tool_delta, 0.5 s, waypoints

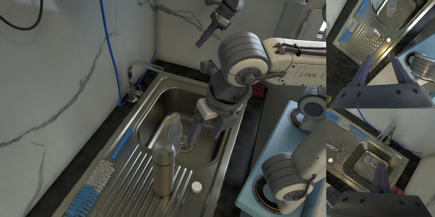R 143 504 843, -53 85 -3, -9 -2 100, 0. L 96 455 347, -11 98 14, 93 5 38, 55. Camera 864, 0 72 70, 100 0 0

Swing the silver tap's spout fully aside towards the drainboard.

R541533590506507494500 L543518576499489474500
